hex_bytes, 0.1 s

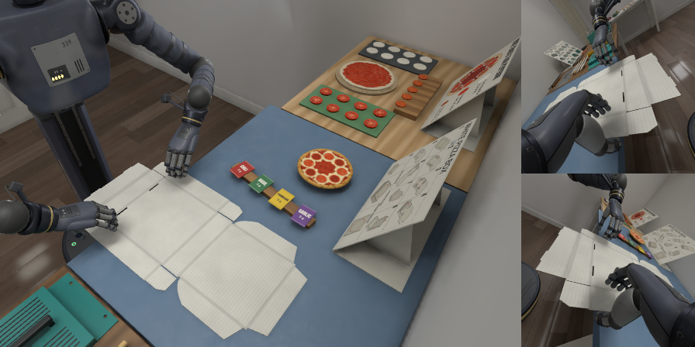R -407 784 546, 10 98 15, 82 -17 55, 57, tips 14 11 124, 21 83 126, 4 83 125, -12 83 122, -28 85 109. L -232 784 778, -12 98 -14, 30 17 94, 57, tips 15 -11 124, 21 -83 125, 4 -83 125, -12 -84 122, -28 -85 109. Base. Camera 821, 2 72 69, 100 -3 0

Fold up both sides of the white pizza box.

7F27F288379282A7E266A8008008008008008008008008008008008008008008007FE80C88486C82C800674800800800800800800800800800800800800800800800800800800
